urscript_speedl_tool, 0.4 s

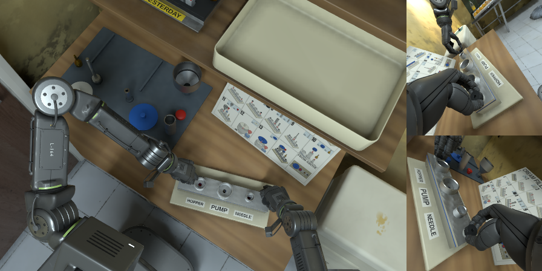R 259 1161 195, 0 100 0, -33 0 94, 18, tips 14 26 103, 20 57 105, 6 57 104, -8 35 48, -18 35 43. L -6 1161 263, -2 100 0, -98 -2 20, 17, tips 14 -25 104, 18 -54 105, 5 -55 105, -8 -33 51, -18 -33 46. Base. Camera 1251, 5 94 33, 100 -5 0

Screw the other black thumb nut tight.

speedl(in_tool([0.003, 0.001, 0.002, 0.02, -0.01, 1.19]), a=5) # right
rq_move(245) # right
set_thumb([0.000, 0.000, 0.000]) # right
set_index([0.000, 0.000, 0.000]) # right
set_middle([0.000, 0.000, 0.000]) # right
set_ring([0.000, 0.000, 0.000]) # right
set_little([-0.001, 0.002, 0.001]) # right
speedl(in_tool([-0.002, -0.002, -0.001, 0.01, -0.01, 1.19]), a=5) # left
rq_move(249) # left
set_thumb([0.000, 0.000, 0.000]) # left
set_index([0.000, 0.000, 0.000]) # left
set_middle([0.001, -0.003, 0.001]) # left
set_ring([0.000, 0.000, -0.006]) # left
set_little([-0.003, -0.003, -0.007]) # left
set_base([0.000, 0.000, 0.000])
